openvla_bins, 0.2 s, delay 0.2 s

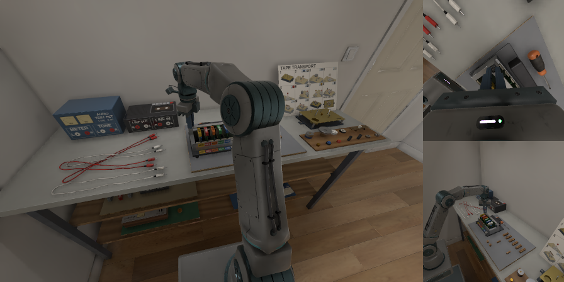R -94 -73 688, 0 76 64, 35 -60 72, 8. Base. Camera 504, 0 -76 -65

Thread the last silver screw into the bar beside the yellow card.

128 128 128 128 193 183 0 128 128 128
